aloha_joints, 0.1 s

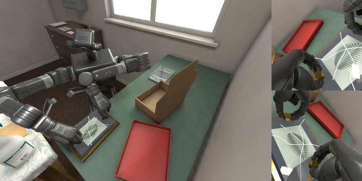R joints 128 53 -96 93 115 -65 -21, 572 -198 34, 0 -1 -100, 49 87 -1, 17, tips 16 30 124, 24 62 126, 6 62 125, -10 40 57, -22 41 52. L joints 135 6 -94 103 83 -99 114, 485 -45 33, 0 -1 -100, -94 -35 1, 17, tips 14 -28 124, 23 -60 125, 7 -60 125, -10 -41 57, -22 -41 52. Torso joints 106. Base. Camera 936 -30 605, -68 28 -68, 39 92 -1
[2.350, 0.105, -1.636, 1.792, 1.453, -1.727, 1.997, 0.18, 0.014, -0.028, 0.124, 0.023, -0.060, 0.125, 0.007, -0.060, 0.125, -0.010, -0.041, 0.057, -0.022, -0.041, 0.052, 2.229, 0.924, -1.674, 1.631, 2.013, -1.141, -0.375, 0.17, 0.016, 0.030, 0.124, 0.024, 0.062, 0.126, 0.006, 0.062, 0.125, -0.010, 0.040, 0.057, -0.022, 0.041, 0.052, 0.106, 0.000, 0.000, 0.000]

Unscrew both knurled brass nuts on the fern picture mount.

[2.364, -0.048, -1.693, 1.566, 1.634, -1.920, 2.358, 0.03, 0.016, -0.044, 0.120, 0.023, -0.053, 0.122, 0.006, -0.051, 0.122, -0.010, -0.041, 0.057, -0.021, -0.040, 0.052, 2.095, 0.808, -1.530, 1.377, 2.205, -1.423, -0.937, 0.02, 0.016, 0.046, 0.119, 0.022, 0.052, 0.123, 0.006, 0.056, 0.122, -0.010, 0.041, 0.057, -0.021, 0.041, 0.051, 0.108, 0.000, 0.000, -0.001]
